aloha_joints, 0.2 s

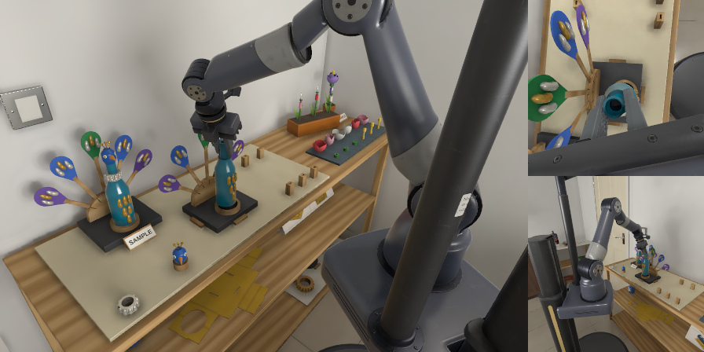R joints -47 38 76 -26 66 97, 469 310 221, 32 -25 -91, -63 -77 0, 23. Torso joints 532. Base. Camera -302 481 625, 80 -29 -52, -33 -94 2
[-0.824, 0.671, 1.320, -0.457, 1.158, 1.698, 0.21, 0.532, 0.000, 0.000, 0.000]

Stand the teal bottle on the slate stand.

[-0.821, 0.673, 1.324, -0.460, 1.151, 1.697, 0.16, 0.532, 0.000, 0.000, 0.000]
